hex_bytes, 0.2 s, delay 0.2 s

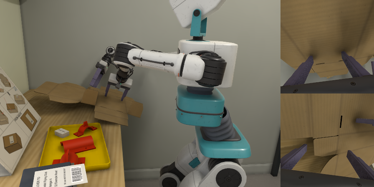R -293 336 1341, -39 81 -43, 11 -42 -90, 128. L -145 373 1254, -30 78 56, -95 -28 -11, 90. Base. Camera 1201, 1 27 96, 100 -3 0

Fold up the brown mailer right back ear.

80A81E8247D88098180008008008008008008004B5800800800
